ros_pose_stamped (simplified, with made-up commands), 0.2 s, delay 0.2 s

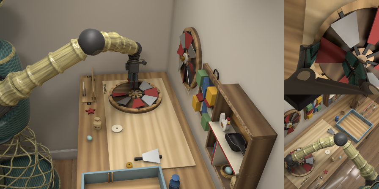R 812 24 60, -1 2 -100, -20 -98 -2, 80. Camera 303 -1478 1065, 29 77 -57, 94 -33 4
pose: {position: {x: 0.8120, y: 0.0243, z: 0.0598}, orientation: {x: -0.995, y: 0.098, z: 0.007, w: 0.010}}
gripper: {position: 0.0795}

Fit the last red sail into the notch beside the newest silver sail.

pose: {position: {x: 0.8123, y: 0.0239, z: 0.0503}, orientation: {x: -0.995, y: 0.098, z: 0.007, w: 0.002}}
gripper: {position: 0.0747}
